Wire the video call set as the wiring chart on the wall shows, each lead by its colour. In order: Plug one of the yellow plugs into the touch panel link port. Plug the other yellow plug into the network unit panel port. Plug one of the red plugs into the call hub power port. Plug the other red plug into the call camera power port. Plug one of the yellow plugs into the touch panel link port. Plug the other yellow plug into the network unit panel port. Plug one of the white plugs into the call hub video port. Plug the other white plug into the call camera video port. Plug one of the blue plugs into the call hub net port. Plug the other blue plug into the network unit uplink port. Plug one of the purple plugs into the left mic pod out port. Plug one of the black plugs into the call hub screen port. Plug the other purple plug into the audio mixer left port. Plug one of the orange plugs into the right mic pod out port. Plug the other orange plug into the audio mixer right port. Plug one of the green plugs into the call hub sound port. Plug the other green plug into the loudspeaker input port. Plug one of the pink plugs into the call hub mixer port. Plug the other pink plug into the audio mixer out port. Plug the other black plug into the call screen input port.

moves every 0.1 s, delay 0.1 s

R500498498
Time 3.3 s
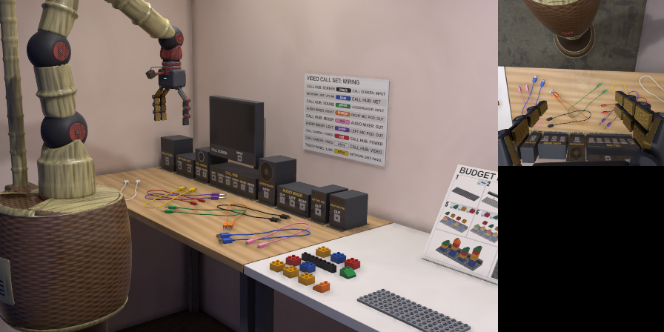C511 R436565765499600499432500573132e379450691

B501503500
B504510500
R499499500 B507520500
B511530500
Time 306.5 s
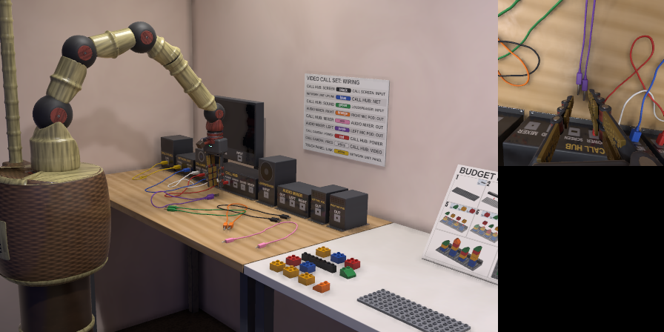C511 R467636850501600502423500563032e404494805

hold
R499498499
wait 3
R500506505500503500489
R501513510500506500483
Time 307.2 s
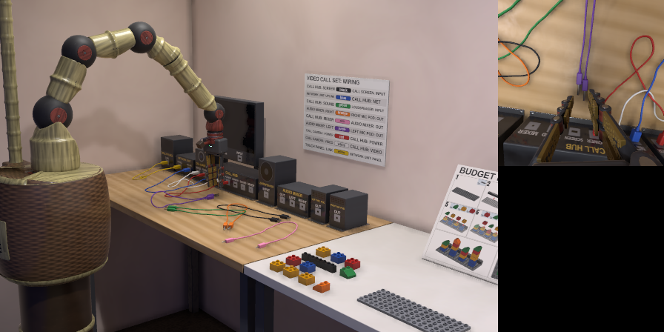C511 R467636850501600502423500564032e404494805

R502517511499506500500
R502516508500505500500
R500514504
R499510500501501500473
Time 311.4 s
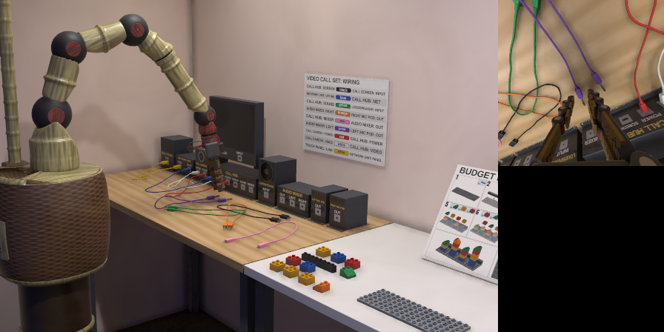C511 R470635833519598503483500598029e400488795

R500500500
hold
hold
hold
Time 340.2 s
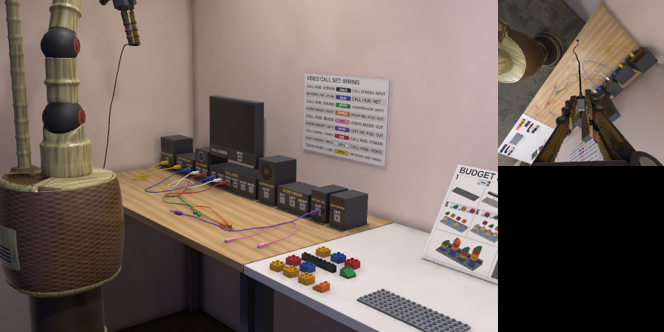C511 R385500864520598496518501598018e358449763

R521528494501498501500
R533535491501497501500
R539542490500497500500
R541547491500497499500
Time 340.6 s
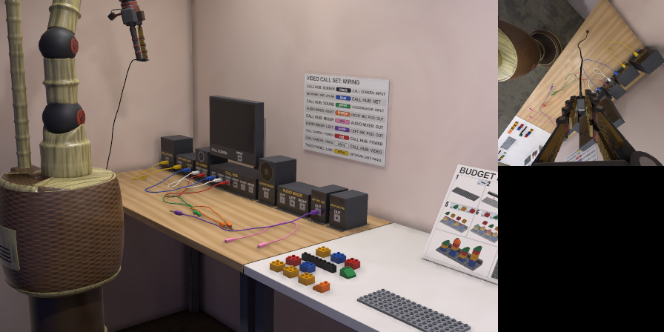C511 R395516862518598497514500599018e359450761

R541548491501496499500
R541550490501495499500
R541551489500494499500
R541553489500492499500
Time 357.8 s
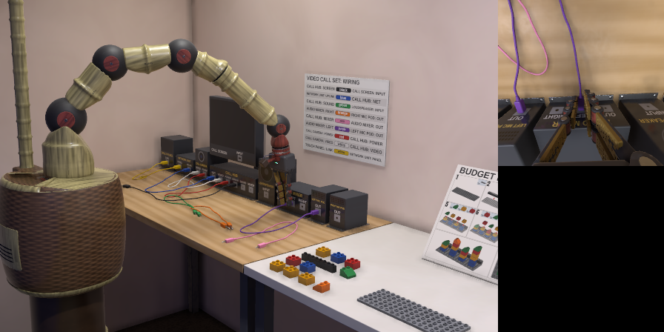C511 R534639793512599509438500579013e443508762

R498496500500500500514
hold
hold
R498496500
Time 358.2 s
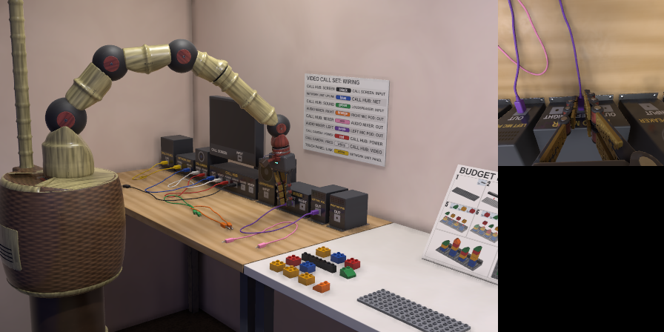C511 R534639793511599509439500579013e443508763

hold
hold
hold
R500499500
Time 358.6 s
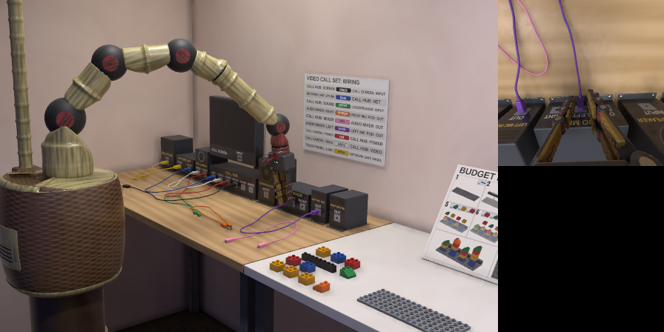C511 R534638793511599509439500579027e443508762

R499496500
R495485497
R491472495
R485460495500505500500
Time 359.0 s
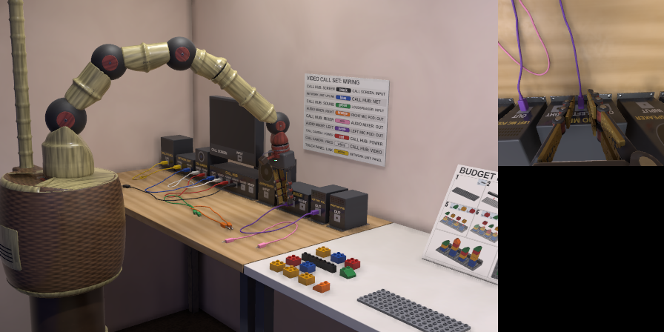C511 R533635792512599509439500579027e442506762

R478456496501511500500
R469462497501519500500
R460472499500526500500
R455484500500530500500
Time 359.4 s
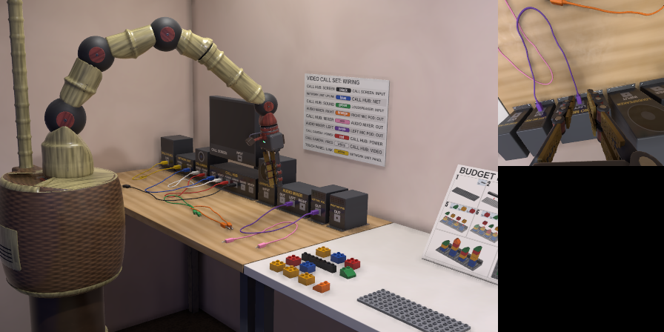C511 R522618790514599507457500590027e432491760

R453494500500532501500
R453499500500533501500
R454499500500533500500
R453499499500533500500
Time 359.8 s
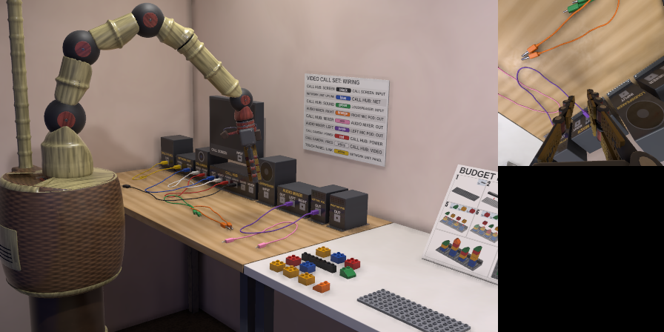C511 R503616789517599500504500600027e418480761

R453498499500533500500
R453498500500533500500
R453499500500533501500
R454501499500534501500
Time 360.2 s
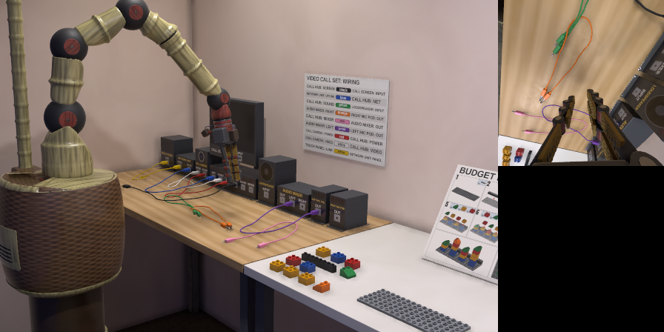C511 R482616789516598491552499586027e405475762

R455505499500533501500
R457516499500531501500
R461527499500529500500
R469534499500524500500
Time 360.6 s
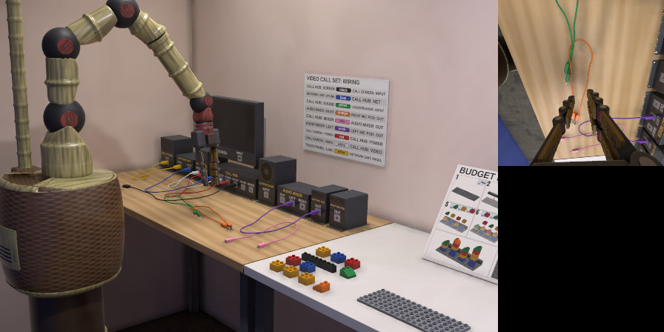C511 R463621788510598484586500552027e398473763

R477533499500517501500
R484526499501511501500
R489517499501508500500
R494508499
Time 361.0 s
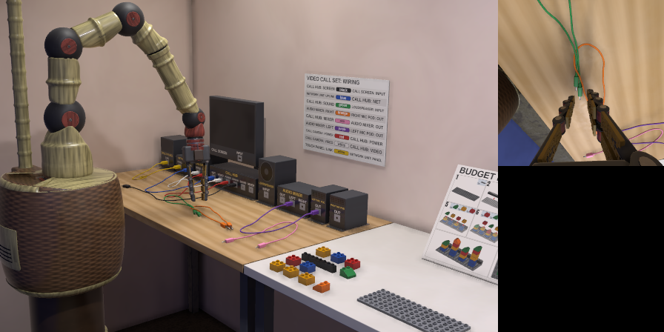C511 R454634788506598482595500530027e400480768

R498502499500501500500
hold
R499499499
hold
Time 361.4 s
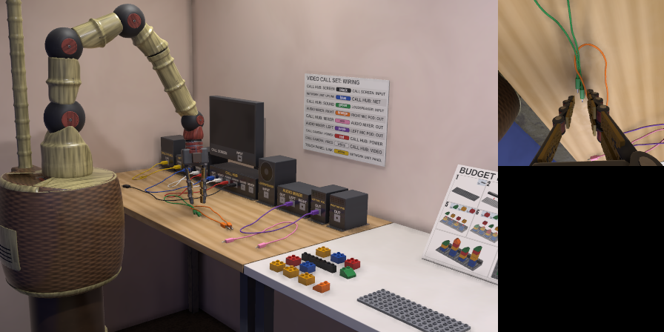C511 R453636788506598482596500528027e401481768

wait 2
R500499499
R501499499
R501499498
hold
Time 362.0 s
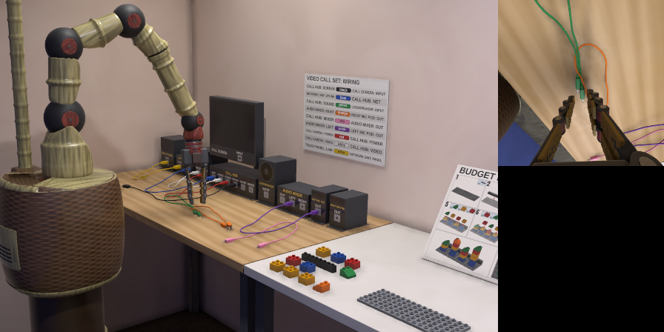C511 R454636788506598482596500528027e401481768

hold
hold
R504486494501498500500e496495492
R508473489503496501497e491488484
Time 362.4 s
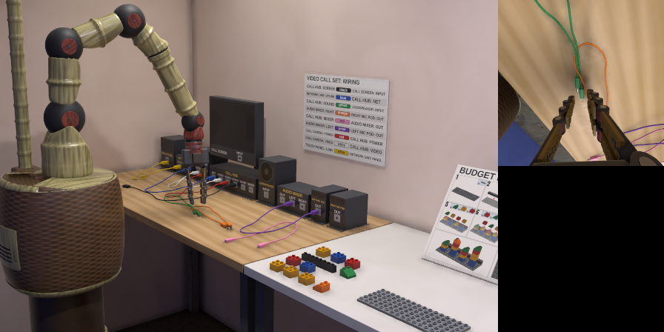C511 R454636787505598482596500528027e401481768

R511468484504494501500
R513473481504493501500
R513484483503494501500
R512494486502495501495
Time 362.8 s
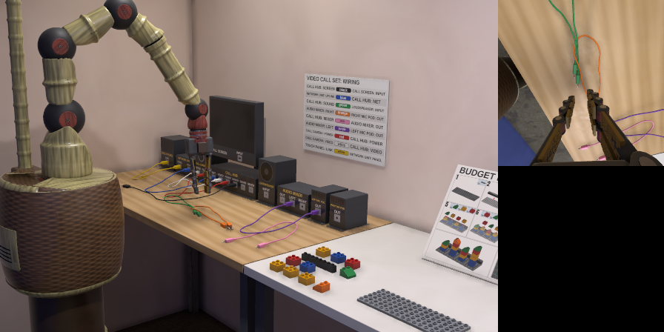C511 R459624781506599489593499537025e397474760

R512502485502494502500
R515507482503493502500
R516517478504493502500
R516524478504492502500
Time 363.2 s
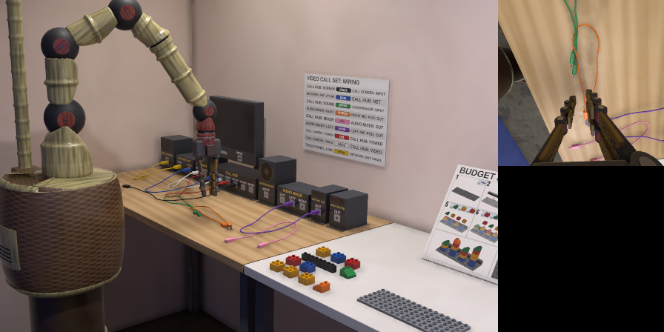C511 R466626774503600494589500546022e401475756

R512522482503493501500
R509515488502496500500
R503508494501498500500
R500502498
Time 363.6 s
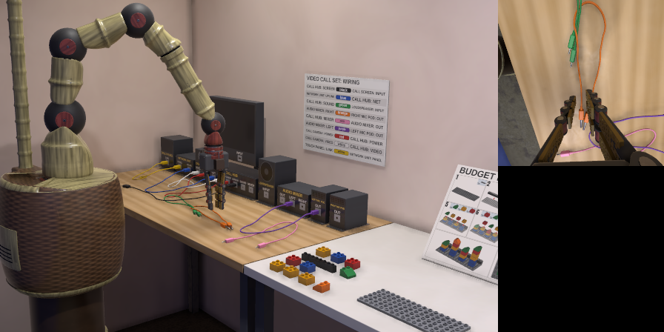C511 R471636767501600498585500553022e411481753

hold
R498499501
hold
hold
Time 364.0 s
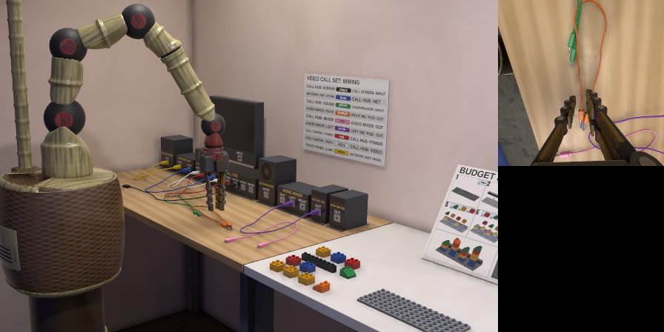C511 R471636767501600498585500553022e412482752

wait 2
R498498500
R498497500
hold
R498498500
hold
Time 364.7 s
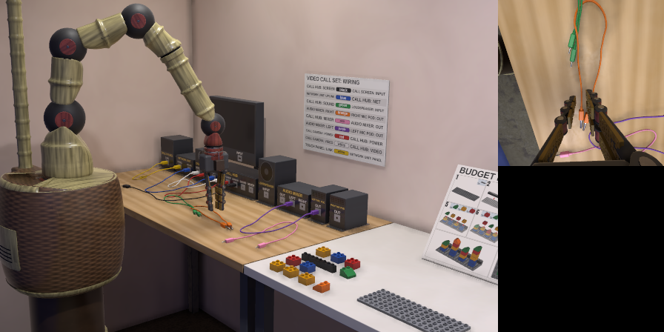C511 R471636767501600498585500553022e411481753

hold
R500512500500500500494
R501525499
R500528499
R500520500
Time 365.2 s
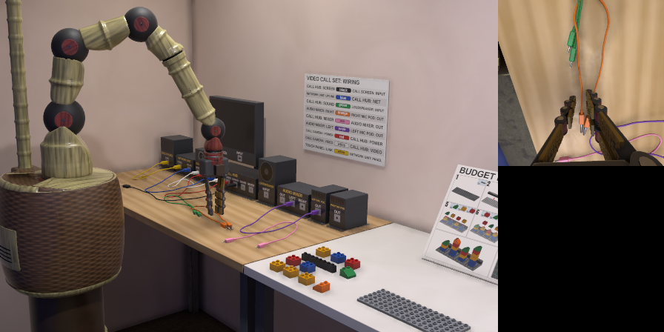C511 R471642767501600498585501553022e415485753

R498509500
hold
hold
R499500500500500500492
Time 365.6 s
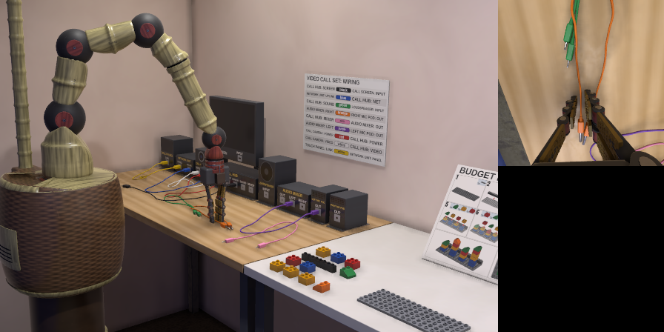C511 R471647767501600498585500553016e418489754

R499500500500500500492
R498500499500499500487
hold
hold
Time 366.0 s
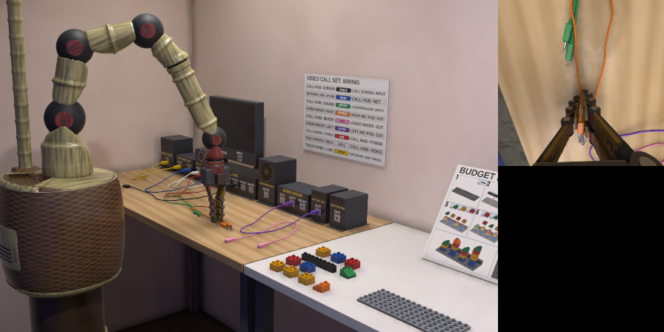C511 R471647767501600499584500554006e418489754

hold
hold
hold
hold
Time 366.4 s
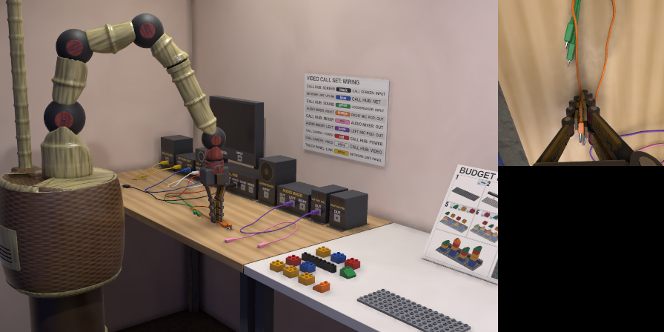C511 R471647767501600499584500554003e418489754

hold
hold
hold
R497497500500501500500
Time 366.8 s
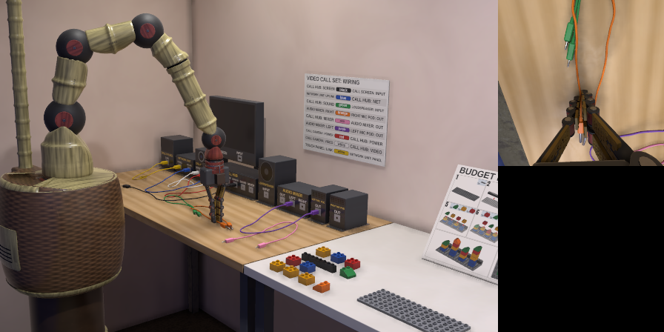C511 R471647767501600499584500554002e418489754

R491491497500504500500
R485485493500507499500
R478490489500509499500
R474498488500510500500
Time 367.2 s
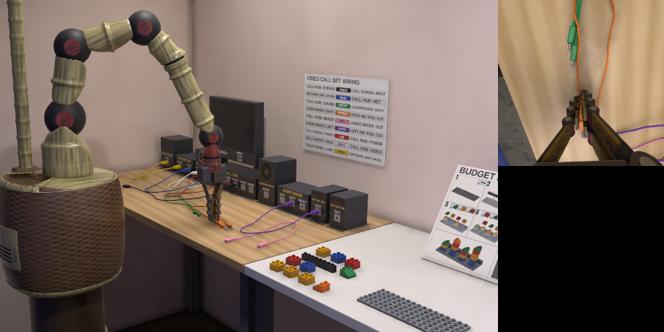C511 R468644766501600499587500549002e414486753

R478506490500508501500
R486508493500505501500
R493505496
hold
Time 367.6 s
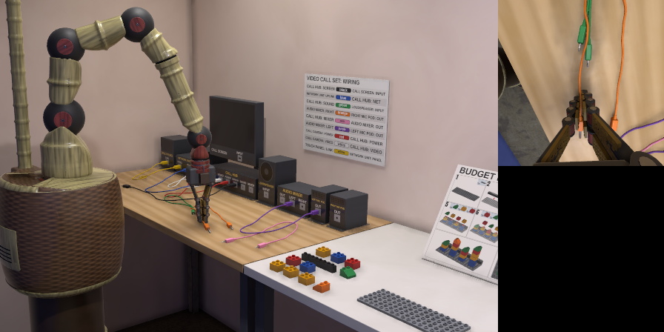C511 R459646761501600499592500538002e412484751

hold
hold
R499499500500500500522
R499499500
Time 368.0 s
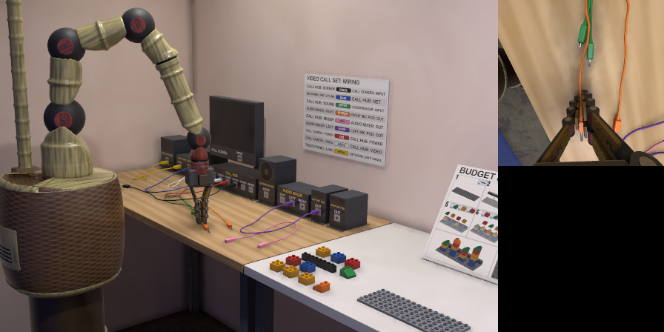C511 R459647761501600499592500538002e412485751

hold
hold
hold
hold
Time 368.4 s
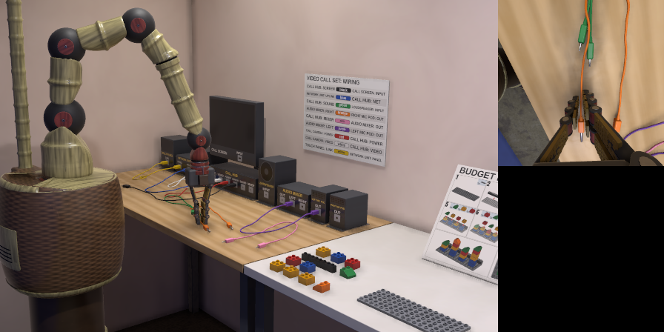C511 R459647761500600499592500538016e412485751

hold
hold
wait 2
R500484497499501499500
R501471493497501498503
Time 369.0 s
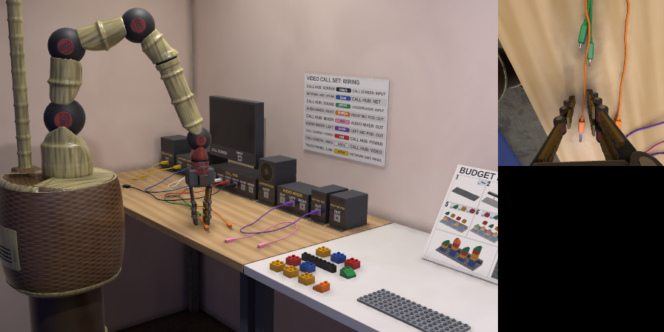C511 R459647761500600499592500538024e412485751

R505472483493503497500
R508482474490506497505
R509490475490506497500
R507493482492504498500
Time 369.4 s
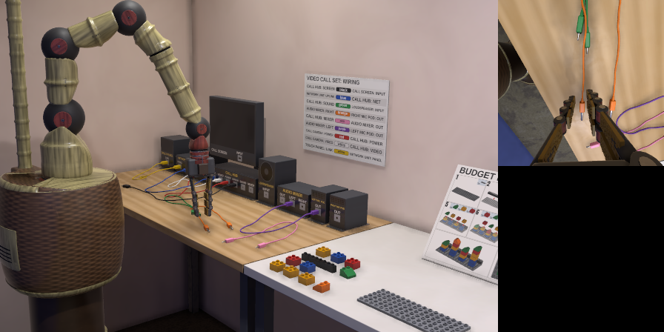C511 R461637754504599490594500533025e406479749

R503497491495502499500
R500500497
hold
hold
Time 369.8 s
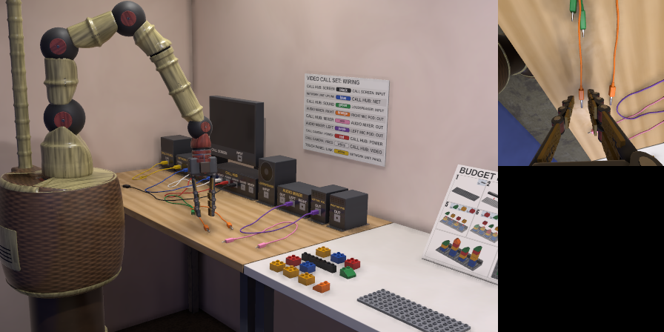C511 R463636749505598482596500530029e405480749

hold
R499511500500500499493
R499524500500501499500
R499525500
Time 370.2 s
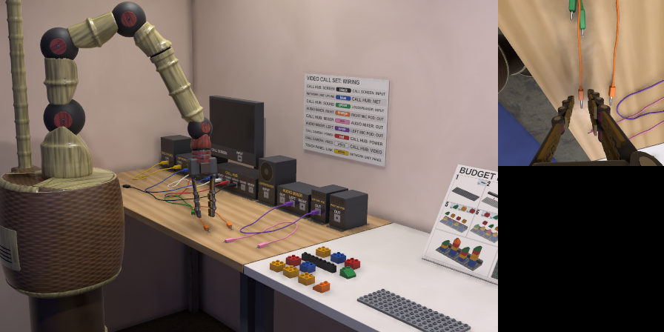C511 R463638749506598482596500530029e406481749

R500517500
R499508500
R497502499500500499472
hold
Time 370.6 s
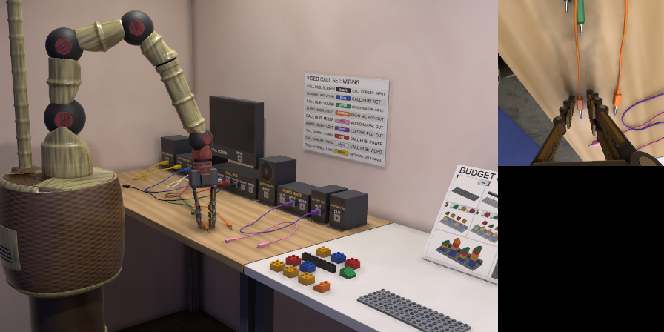C511 R464646749506598482596499529023e411487750

R496501499
hold
hold
hold
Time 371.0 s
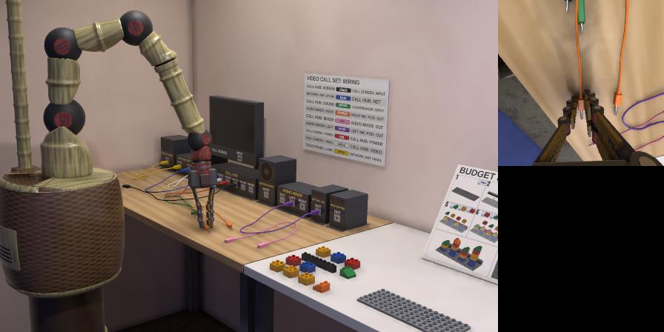C511 R464646749507598482596499529013e410487750

R497498499
R497485500
R497468502
R491454511
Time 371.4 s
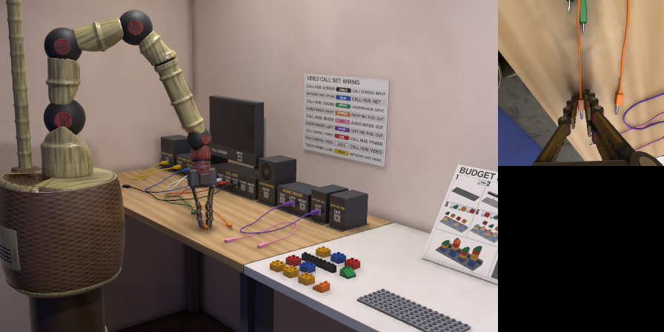C511 R463644749506598482596499529013e409485750

R483450521
R478449529
R476450533
R475450535
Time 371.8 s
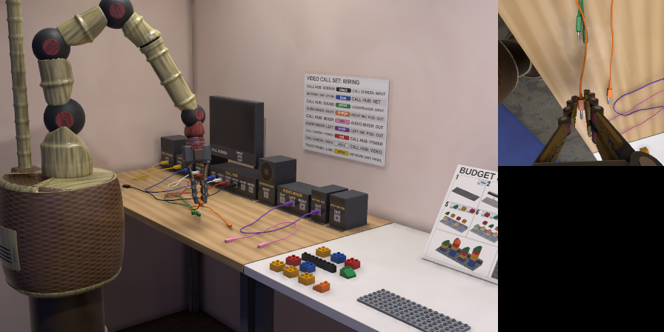C511 R458624757508598481596498529013e393472750

R474450535
R476448533500498502500
R479445532501495502500
R484440528501489502500
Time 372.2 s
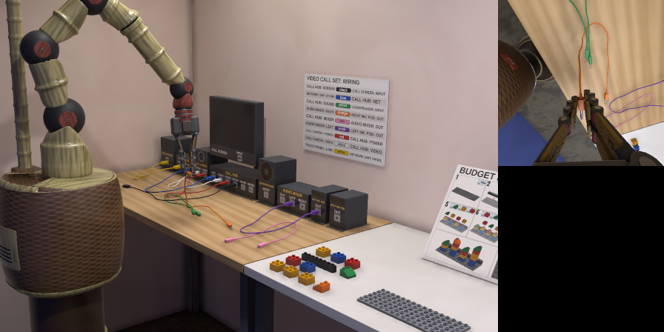C511 R447603772508598481595498530013e375462749

R488436524500484502500
R494432520500479502500
R498430517500475501500
R500429516500473501500
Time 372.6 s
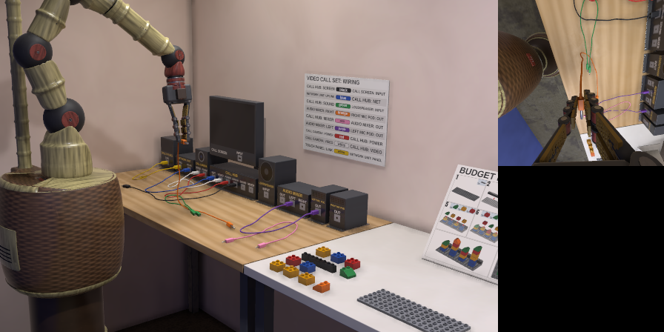C511 R442576783511598483586499552013e360456742

R500429515499473501500
R501430514499474501500
R501431514499476501500
R501434510500482500500
